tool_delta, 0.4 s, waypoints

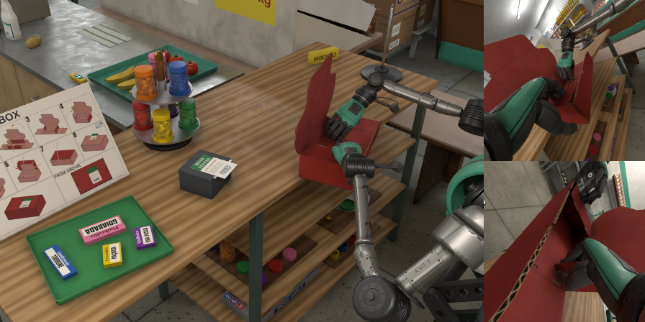R 307 911 1409, -44 89 8, -44 -14 -89, 0, tips 17 32 123, 22 48 125, 4 43 124, -12 45 121, -28 49 109. L 298 853 1168, 2 90 43, -2 43 -90, 68, tips 15 -5 124, 21 -88 125, 5 -88 126, -13 -88 121, -27 -90 109. Base. Camera 1820, 0 58 82, 100 1 0

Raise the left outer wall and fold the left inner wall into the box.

R504499513498501500500t499509498i499494498m500499500l500500500 L469476517495512527498t500500500i500500500m499503500r500500500l500499500 B500500500
